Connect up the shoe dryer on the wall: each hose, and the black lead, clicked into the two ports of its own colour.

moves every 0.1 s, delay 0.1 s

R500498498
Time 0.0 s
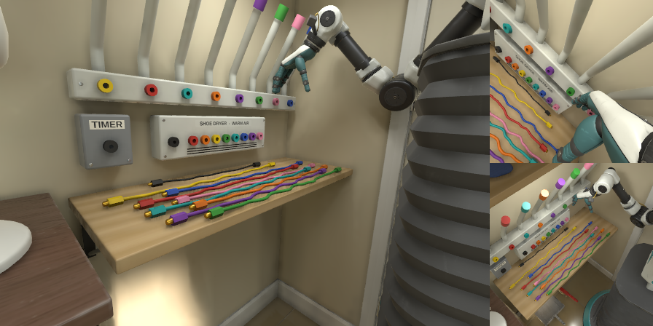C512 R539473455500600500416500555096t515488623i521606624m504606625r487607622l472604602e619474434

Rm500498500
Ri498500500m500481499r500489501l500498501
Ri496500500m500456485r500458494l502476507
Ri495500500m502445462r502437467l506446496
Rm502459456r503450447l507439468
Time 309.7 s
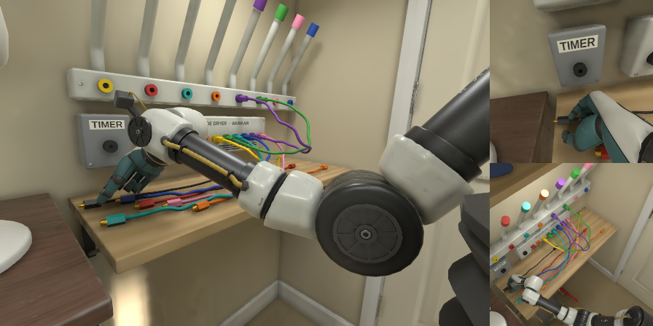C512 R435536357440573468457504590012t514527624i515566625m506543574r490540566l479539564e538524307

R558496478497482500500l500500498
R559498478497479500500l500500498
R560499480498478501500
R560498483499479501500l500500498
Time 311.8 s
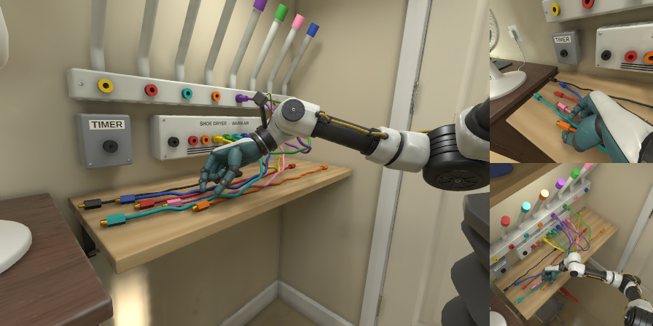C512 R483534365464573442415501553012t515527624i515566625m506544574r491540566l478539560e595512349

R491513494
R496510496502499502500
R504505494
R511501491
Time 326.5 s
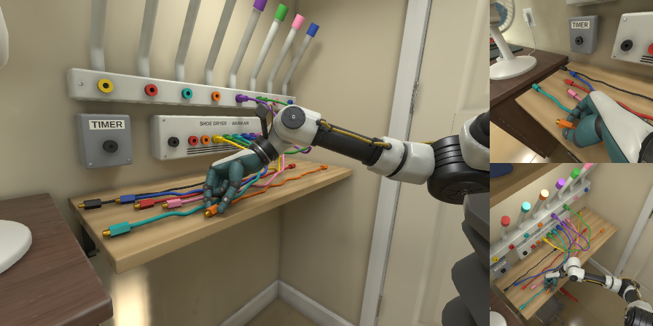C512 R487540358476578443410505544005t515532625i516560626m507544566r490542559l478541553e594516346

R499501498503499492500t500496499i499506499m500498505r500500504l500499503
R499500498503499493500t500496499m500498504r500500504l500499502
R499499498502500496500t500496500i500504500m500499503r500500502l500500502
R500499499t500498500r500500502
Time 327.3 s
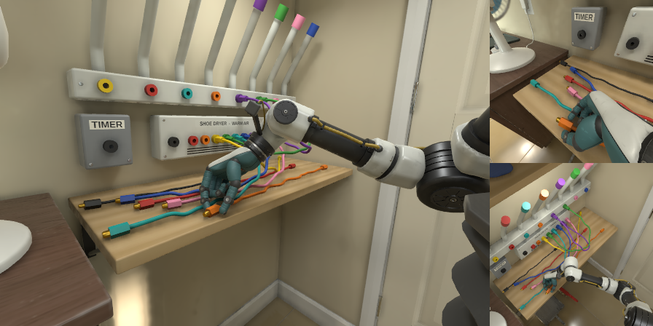C512 R487541358483582445410511543010t515528624i516564625m506543573r490540566l478540558e589518344

Rt500505500i499500501l501499501
Ri500497500
Rt500505500i500495500
Rt500500499i500497500
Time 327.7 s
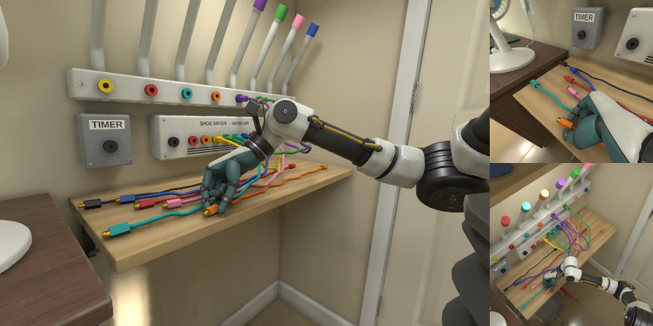C512 R486541358483582445410511543007t515531625i516562626m506543574r490540566l479539559e589518344

Rt500506498i500495498
Rt500512497i501490497m500500497r500500497l500501498
Rt501516496i502487496l501500497
Rm500500497r500500497l501500497
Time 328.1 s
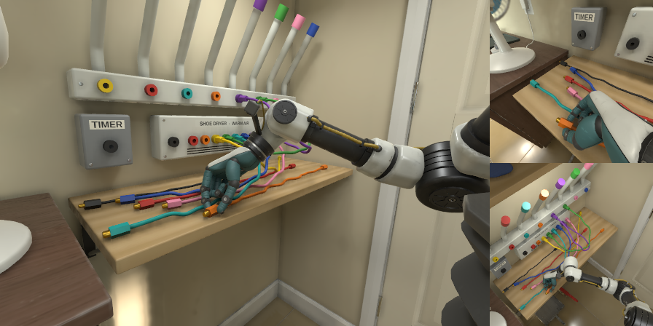C512 R486541358483582445410511543005t515532624i516561625m506544572r490540564l479539558e589518344

Rm500500497r500500497l501500498
Rm500500497r500500497l500500498
R501500498m500500497r500500497l500500498
R502500498
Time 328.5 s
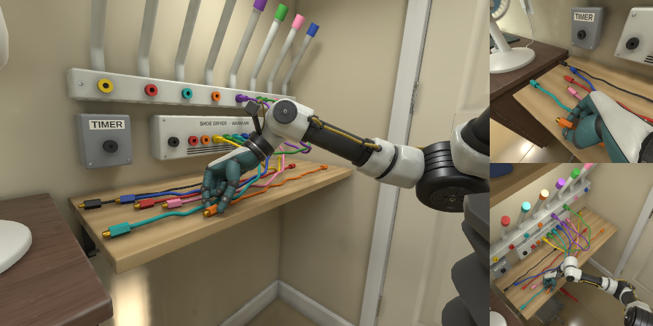C512 R486541358483582445411511543005t516533624i516561625m506544568r490540560l479539554e589518344

R504500497m500500497r500501497l500501498
R505500497
R506500496m500500497l500501498
R506500496m500500497r499501498
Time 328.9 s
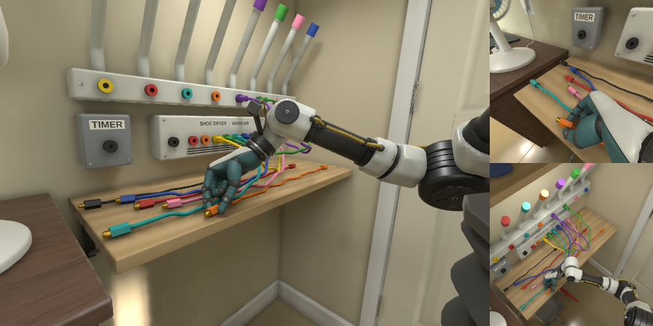C512 R488541358483582445410511543004t516533624i516561626m506544565r490541558l479540552e591517344

R505500496
R504500497m500501498r500501499l500501499
hold
Rr500502499l500501499
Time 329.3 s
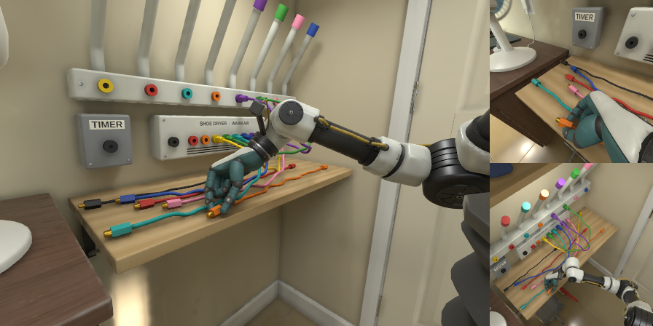C512 R489541357483582445410511543005t515533624i516561626m506545562r490542557l478541551e592517345

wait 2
R501495499t502521493i503479492m500500501l500500501
R501489499t503530487i505470486r500500501
R500480499t503531487
R499475499t502522491i504479491r499500500l501500500
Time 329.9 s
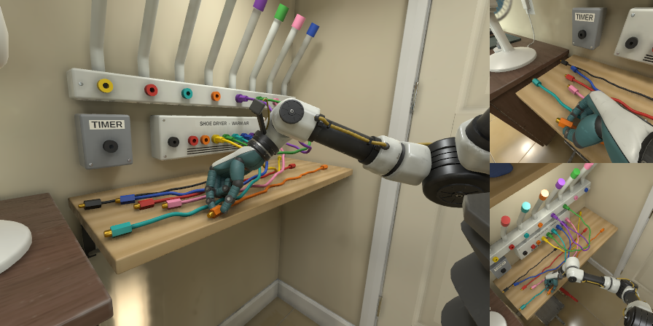C512 R489538357483582445411511543000t516539623i517554624m506545563r490543556l478542552e593515346

R499476499t501513495i502489495
R499480499t501514495i502488495m500500501r500499500l501499500
R500489499t499498502i499503502m500499511r501497510l501497508
R500494499t499499502i499503502
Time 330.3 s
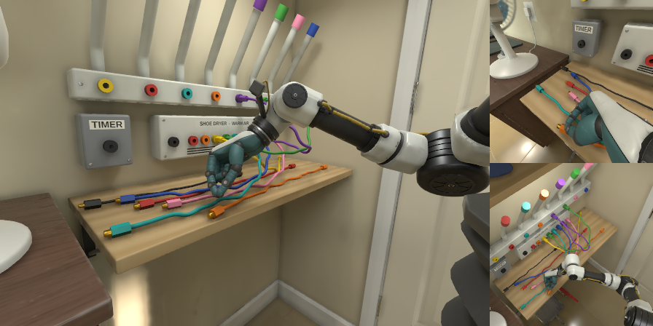C512 R488531358484582445411511543000t515543622i517552623m506545564r490542557l478541552e592512350

Rt500500502i500501502
R500498499t500502501i500498501
Rt500499500i500498500
R503499500500502502500t500487499i499511499
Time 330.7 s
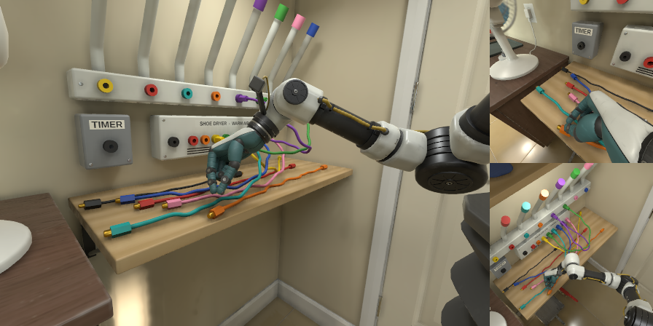C512 R488531358484582445411511543000t515541625i516555626m506544574r490540566l479539559e592512350

R507500501499505504500
R511501501498507505500i499510500
R512501501497507506500
R510501501498506505500
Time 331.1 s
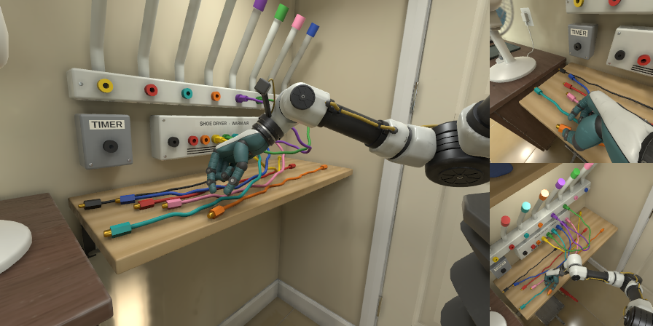C512 R491531358475580445413507549011t515529624i515565625m506544574r490540566l479539559e602506353

R507501500498505504500
R504500499499503503500
hold
hold
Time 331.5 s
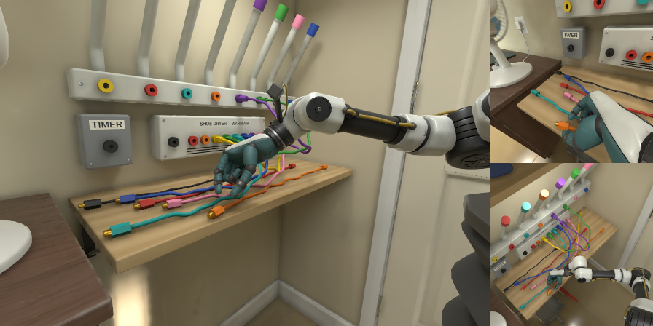C512 R493532359469578445415504553011t515528624i515565626m506544574r490540566l479539559e608501355

hold
R497502498
R494507497500499500500
R490516495
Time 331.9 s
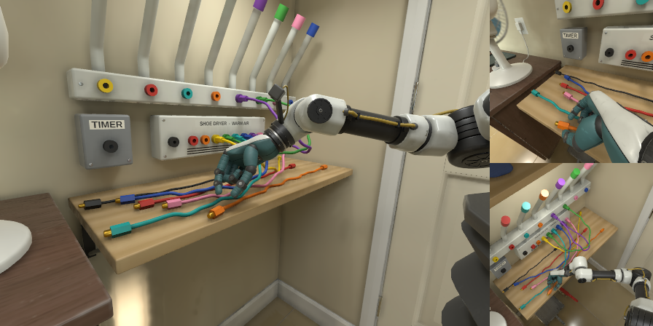C512 R492534358470577444415504553011t515528624i515565626m506544574r490540566l479539559e606504353

R489521494501499499500
R492521494501499499500
R496515496
R500508498
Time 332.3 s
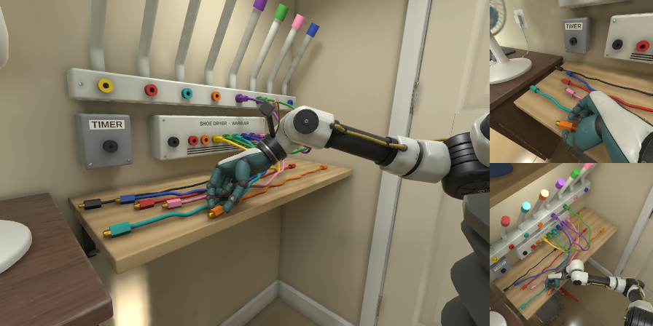C512 R489541357471578444415505552011t515528624i515565626m506544574r490540566l479539559e600515345

hold
hold
R501500500t500504501i500495500
hold
